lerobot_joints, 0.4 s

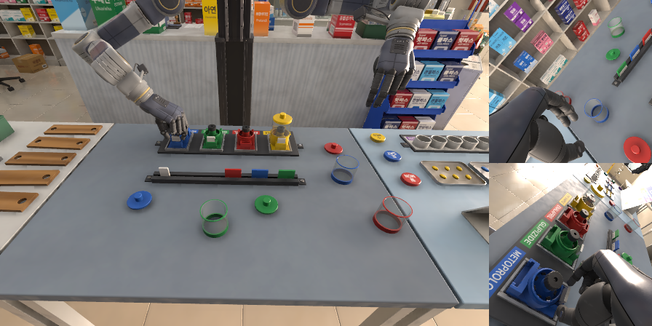R joints 68 61 -93 101 92 -73 -60, 389 -170 56, -1 0 -100, 3 100 0, 19, tips 15 23 124, 15 71 126, 6 43 73, -10 41 65, -21 38 58. L joints 95 87 -82 107 96 -62 -10, 425 373 203, 0 0 -100, -93 36 0, 29, tips 15 -25 125, 23 -69 126, 6 -69 125, -10 -40 66, -21 -39 60. Torso joints 566. Base. Camera 982 36 445, -77 1 -64, 0 100 2
{"right_j1.pos": 68.4, "right_j2.pos": 60.5, "right_j3.pos": -93.0, "right_j4.pos": 101.1, "right_j5.pos": 92.0, "right_j6.pos": -72.8, "right_j7.pos": -59.7, "right_grip.pos": 19, "right_thumb_x.pos": 14.7, "right_thumb_y.pos": 23.4, "right_thumb_z.pos": 124.3, "right_index_x.pos": 15.2, "right_index_y.pos": 70.6, "right_index_z.pos": 125.6, "right_middle_x.pos": 6.2, "right_middle_y.pos": 43.3, "right_middle_z.pos": 73.2, "right_ring_x.pos": -10.2, "right_ring_y.pos": 41.1, "right_ring_z.pos": 64.5, "right_little_x.pos": -21.3, "right_little_y.pos": 38.4, "right_little_z.pos": 58.4, "left_j1.pos": 94.7, "left_j2.pos": 87.0, "left_j3.pos": -82.3, "left_j4.pos": 106.5, "left_j5.pos": 95.8, "left_j6.pos": -61.7, "left_j7.pos": -10.5, "left_grip.pos": 31, "left_thumb_x.pos": 15.3, "left_thumb_y.pos": -24.8, "left_thumb_z.pos": 124.8, "left_index_x.pos": 23.5, "left_index_y.pos": -69.3, "left_index_z.pos": 125.7, "left_middle_x.pos": 6.2, "left_middle_y.pos": -68.8, "left_middle_z.pos": 125.2, "left_ring_x.pos": -10.1, "left_ring_y.pos": -40.0, "left_ring_z.pos": 66.1, "left_little_x.pos": -21.3, "left_little_y.pos": -38.6, "left_little_z.pos": 59.7, "t1.pos": 565.6, "forward.pos": 0.0, "left.pos": 0.0, "turn_left.pos": 0.0}

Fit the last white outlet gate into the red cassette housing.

{"right_j1.pos": 58.8, "right_j2.pos": 65.8, "right_j3.pos": -85.5, "right_j4.pos": 91.6, "right_j5.pos": 97.7, "right_j6.pos": -75.5, "right_j7.pos": -60.5, "right_grip.pos": 21, "right_thumb_x.pos": 14.7, "right_thumb_y.pos": 22.2, "right_thumb_z.pos": 124.3, "right_index_x.pos": 15.1, "right_index_y.pos": 70.5, "right_index_z.pos": 125.6, "right_middle_x.pos": 5.7, "right_middle_y.pos": 43.3, "right_middle_z.pos": 73.8, "right_ring_x.pos": -10.2, "right_ring_y.pos": 40.1, "right_ring_z.pos": 65.9, "right_little_x.pos": -21.2, "right_little_y.pos": 39.4, "right_little_z.pos": 59.7, "left_j1.pos": 94.6, "left_j2.pos": 86.9, "left_j3.pos": -82.4, "left_j4.pos": 106.4, "left_j5.pos": 95.7, "left_j6.pos": -61.7, "left_j7.pos": -10.5, "left_grip.pos": 30, "left_thumb_x.pos": 15.5, "left_thumb_y.pos": -24.6, "left_thumb_z.pos": 124.6, "left_index_x.pos": 23.5, "left_index_y.pos": -69.4, "left_index_z.pos": 125.7, "left_middle_x.pos": 6.2, "left_middle_y.pos": -68.4, "left_middle_z.pos": 125.2, "left_ring_x.pos": -10.2, "left_ring_y.pos": -40.1, "left_ring_z.pos": 65.5, "left_little_x.pos": -20.9, "left_little_y.pos": -38.7, "left_little_z.pos": 59.4, "t1.pos": 566.0, "forward.pos": 0.1, "left.pos": -0.1, "turn_left.pos": 0.0}
